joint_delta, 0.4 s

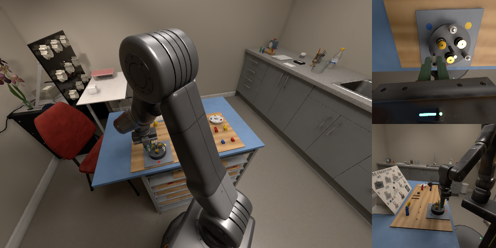R joints -84 35 95 0 50 35, 170 441 97, 1 0 -100, 76 -65 0, 12. Torso joints 469. Base. Head 31 43. Camera -100 46 675, 62 38 -68, 52 -85 0

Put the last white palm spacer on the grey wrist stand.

R500510504499486501488 B500500500
